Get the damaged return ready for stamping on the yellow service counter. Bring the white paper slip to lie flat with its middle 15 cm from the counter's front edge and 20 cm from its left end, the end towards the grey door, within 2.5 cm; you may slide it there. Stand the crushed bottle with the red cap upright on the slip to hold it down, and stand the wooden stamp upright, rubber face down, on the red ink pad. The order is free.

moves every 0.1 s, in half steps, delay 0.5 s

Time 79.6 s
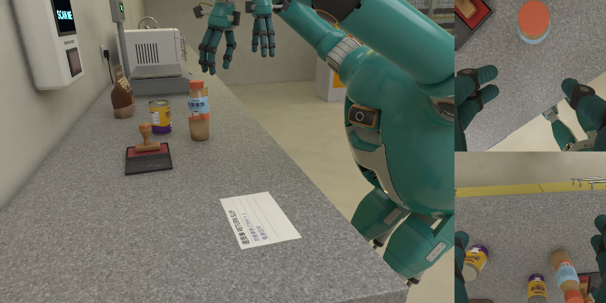C523 R524523498500600500518500402126t500425646i512574647m488574647e548487565 L494527460485599508550500587067t500542646i512459646m488458647e548492399

L474484515513500522500
L474490515514500523500
L474498515513500520500
L475512514507500514500
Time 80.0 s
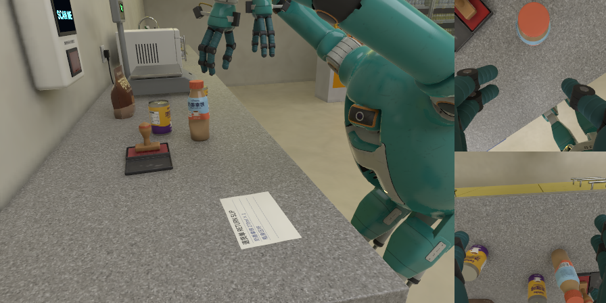C523 R524523498500600500518500402126t500425646i512574647m488574647e548487565 L493527460483598509550500587067t500542646i512459646m488458647e548491398

L480522511
L488518508
hold
hold
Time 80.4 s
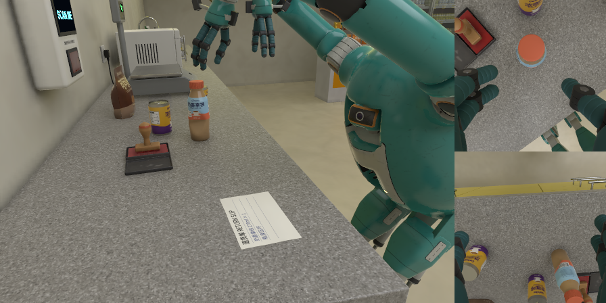C523 R524522498500600500518500402126t500425646i512574647m488574647e548487565 L487524464467593519549500587067t500542646i512459646m488458647e549491394

hold
L495514502t500499500i500501501
L489530506t500491499i500507500m500507499
L485542509t500497500i500503501m500503500
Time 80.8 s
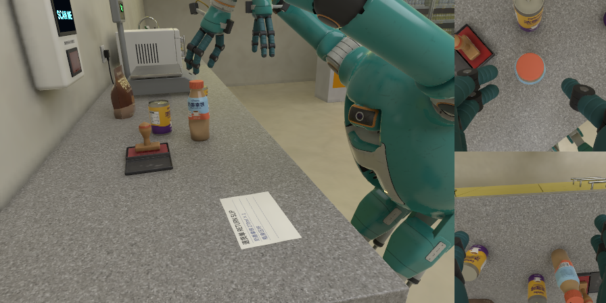C523 R524523498500600500518500402126t500425646i512574647m488574647e548487565 L483527466464591521549500587067t500542646i512459646m488458647e548493395

L485544509t500493499i500506499m500505499
L488538508t500483497i500514498m500514498
L491528505t500497500i500505500m500505500
L495514502t500495500i500505500m500505500
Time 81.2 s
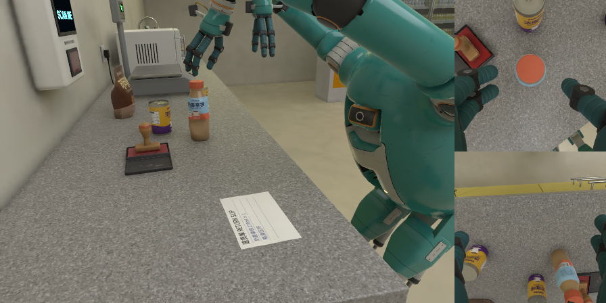C523 R524522498500600500518500402126t500425646i512574647m488574647e548487565 L483529466463591521549500587065t500541646i512459647m488459647e547494395

Lt500506501i500497501m500498501
hold
L500500500t500497501i500503501m500503501
Lt500489500i500512500m500512500
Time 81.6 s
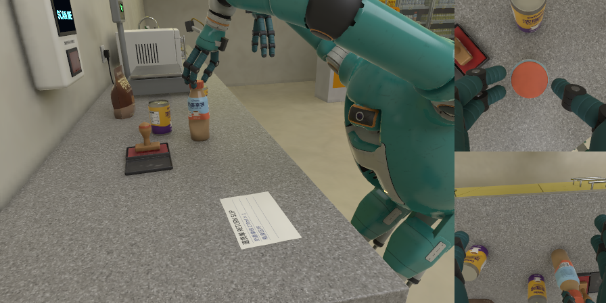C523 R524523498500600500518500402126t500425646i512574647m488574647e548487565 L479538468463591521549500587039t500527644i512471646m488470646e544499396

Lt500488500i500512500m500512500
Lt500496499i500504499m500504499
Lt500485494i500511496m500509496
Lt500474488i500520492m500518493
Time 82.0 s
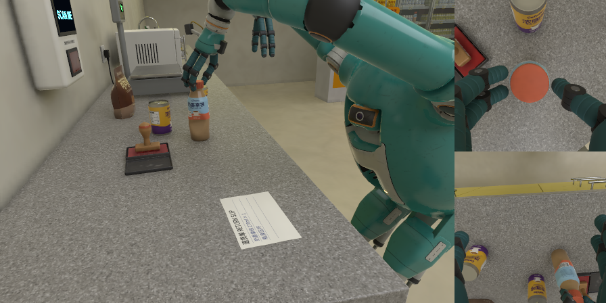C523 R524522498500600500518500402126t500425646i512574647m488574647e548487565 L479539468463591521549500587046t500532645i512469647m488469647e544499396

Lt500478491i500517494m500515495
Lt500477491i500519494m500517495
hold
hold
L502476494
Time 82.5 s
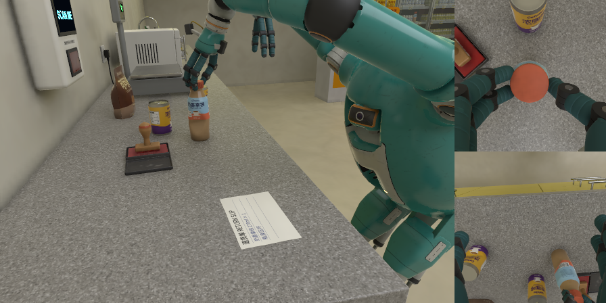C523 R524523498500600500518500402126t500425646i512574647m488574647e548487565 L479539468463591521549500587031t500524645i512476647m488477646e544499396

L505452483
L515444457502496501500t500476490i500521493m500518494
L525452428502492501500e527472438
L530470409500490500500t500473488i500523491m500521492e536478417
L533488403500490500500t500470486i500525490m500523491e535488413
L533498403501490498500t500469485i500527490m500524491e537498414
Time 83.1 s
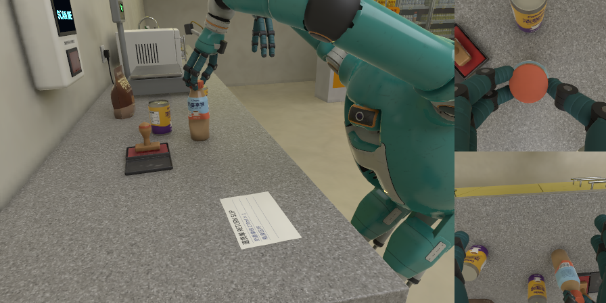C523 R524523498500600500518500402126t500425646i512574647m488574647e548487565 L479536467464591521549500587030t500523645i512476647m488477646e545497396

L533500403501490498500
L533500403499490497500
L533498403498490499500
L533500403500490500500
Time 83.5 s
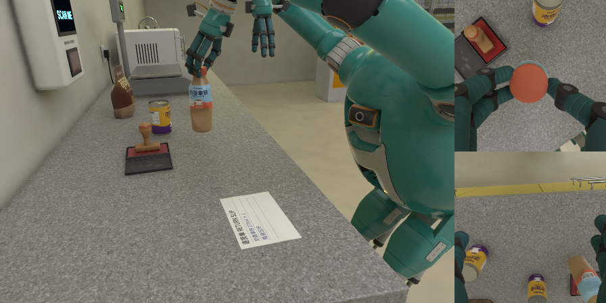C523 R524523498500600500518500402126t500425646i512574647m488574647e548487565 L484528454462590519545500589030t500523645i512476647m488477646e550493384

L533500401500488500500
L533498403501490498500e559508440
L533498403501490498500e561508445
L533498403498490499500e560514447
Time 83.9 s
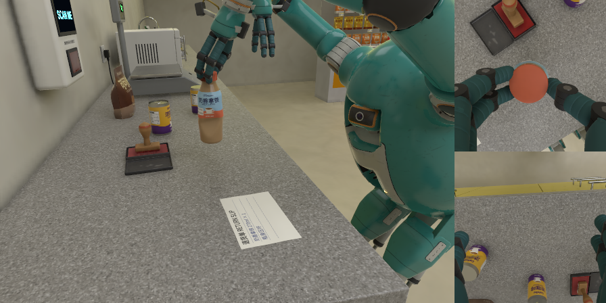C523 R524523498500600500518500402126t500425646i512574647m488574647e548487565 L491528432461590517538500593029t500523645i512476647m488477646e559494366

L533498403498490499500e560516453
L533500403501490498500e561520456
L533504403501488498500e561520460
L532512405498490499500
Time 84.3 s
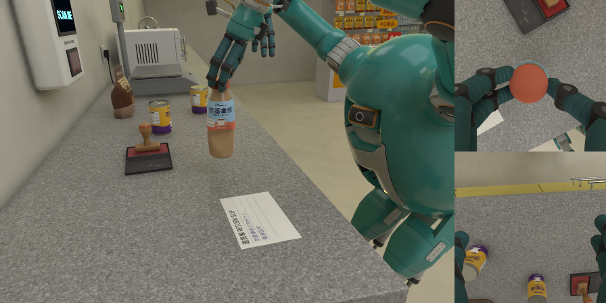C523 R524523498500600500518500402126t500425646i512574647m488574647e548487565 L498528411459590514530499595029t500523645i512476647m488477646e571496350

L530524411498492499500
L521536437500494500500
L513540462
L506526485
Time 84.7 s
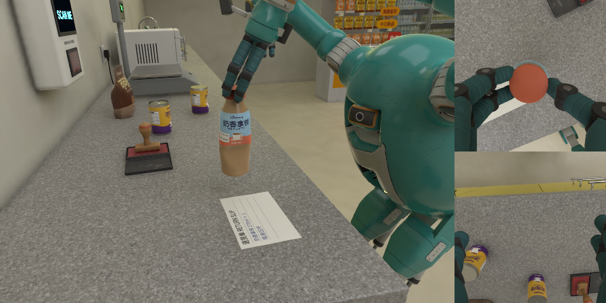C523 R524523498500600500518500402126t500425646i512574647m488574647e548487565 L505528389459591510523499597029t500523645i512476647m488477646e585500339

hold
L500498500
hold
hold
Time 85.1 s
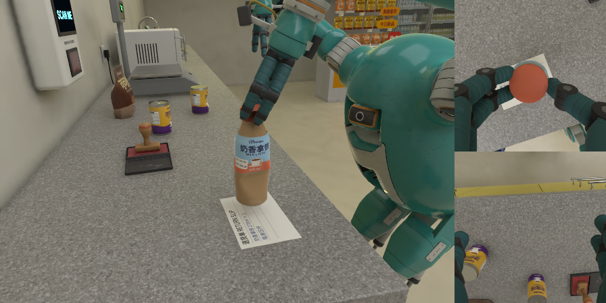C523 R524523498500600500518500402126t500425646i512574647m488574647e548487565 L510533371458590507517500599029t500523645i512476647m488477646e597505332

L500502500
L500508500
L502510501
L502510501
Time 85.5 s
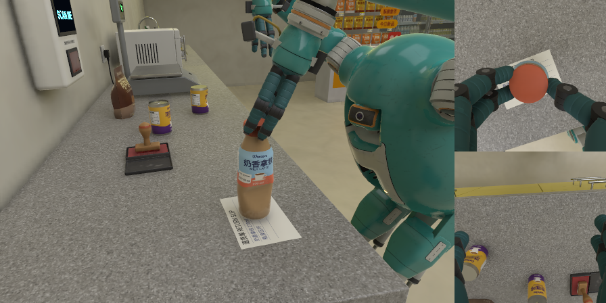C523 R524523498500600500518500402126t500425646i512574647m488574647e548487565 L511537369458591507516500599029t500523645i512476647m488477646e599507331

L502510501
L500498500
hold
hold
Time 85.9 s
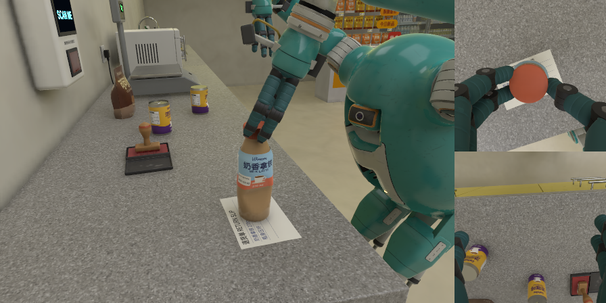C523 R524523498500600500518500402126t500425646i512574647m488574647e548487565 L511538369458591507516500599029t500523645i512476647m488477646e599507331

hold
hold
hold
hold
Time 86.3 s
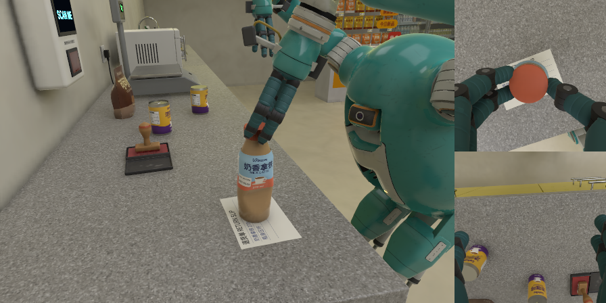C523 R524523498500600500518500402126t500425646i512574647m488574647e548487565 L511538369458591507516500599029t500523645i512476647m488477646e600507331

L500502500t500476490i500521492m500518494
Lt500492497i500507498m500506498
Lt500501500i500499500m500499500
Lt500502500i500498500m500498500
Lt500502500i500497500m500497500
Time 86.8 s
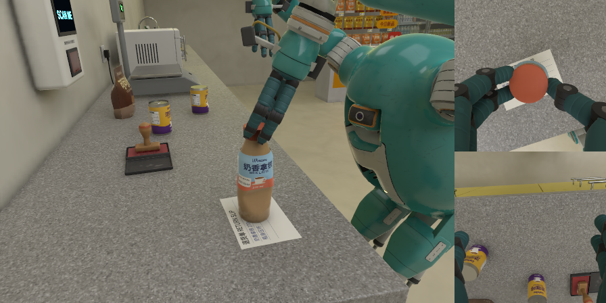C523 R524523498500600500518500402126t500425646i512574647m488574647e548487565 L511538369458590507516500599029t500523645i512476647m488477646e599507331

Lt500503500i500496500m500496500
Lt500512500i500489500m500488500
Lt500512500
Lt500508500
hold
L502496501i500499500
L509478499
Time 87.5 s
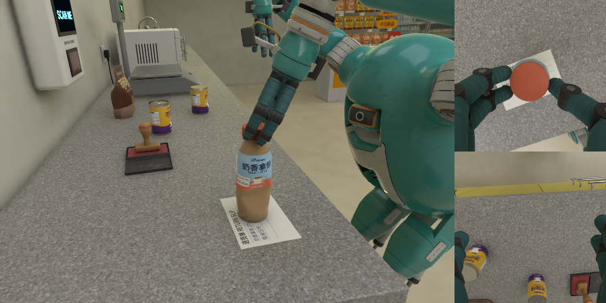C523 R524523498500600500518500402126t500425646i512574647m488574647e548487565 L511539369458591507516500599037t500527645i512472647m488474646e599507331

L518456499
L532436500
L546426504
L564432513
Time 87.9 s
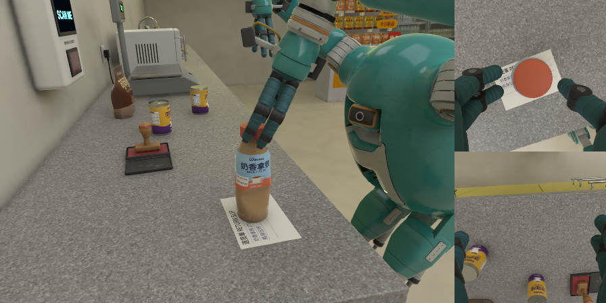C523 R524523498500600500518500402126t500425646i512574647m488574647e548487565 L511539369458591507516500599058t500538645i512463647m488464646e599507331

L573448521
L566464523
L551478518
L528490511
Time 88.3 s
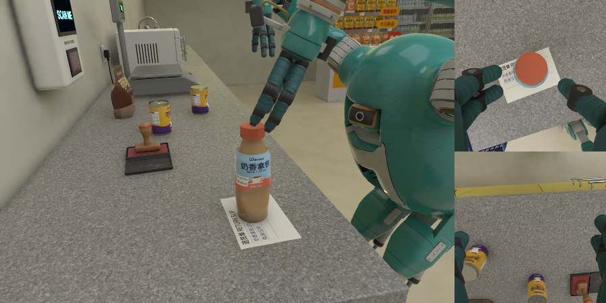C523 R524523498500600500518500402126t500425646i512574647m488574647e548487565 L515530369458590507516500599058t500538645i512463647m488463646e601506331

L509498504
hold
hold
hold
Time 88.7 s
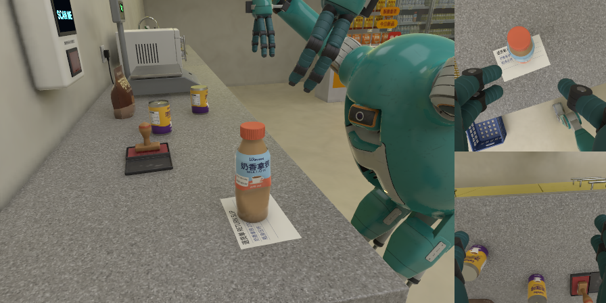C523 R524522498500600500518500402126t500425646i512574647m488574647e548487565 L530518372458590507516500599058t500538645i512463647m488463646e606505331

hold
hold
hold
hold
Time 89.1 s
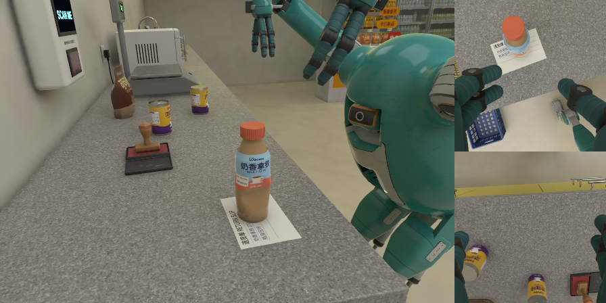C523 R524523498500600500518500402126t500425646i512574647m488574647e548487565 L533517373458590507516500599058t500538645i512463647m488463646e608505331

hold
hold
hold
hold
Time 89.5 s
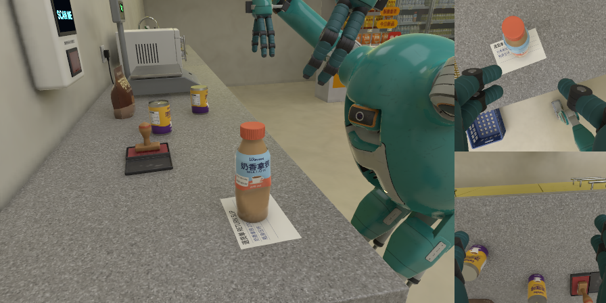C523 R524523498500600500518500402126t500425646i512574647m488574647e548487565 L533517373458591507517500599058t500538645i512463647m488463646e608505331

hold
hold
hold
hold
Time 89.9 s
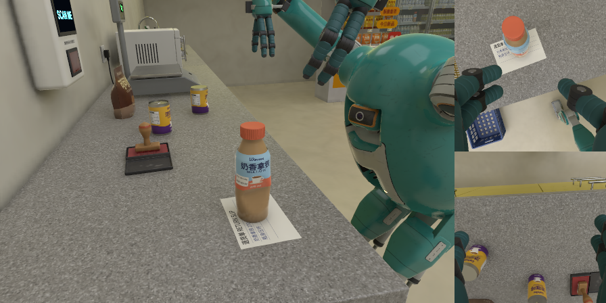C523 R524523498500600500518500402126t500425646i512574647m488574647e548487565 L533517373458591507517500599058t500538645i512463647m488463646e608505331

done
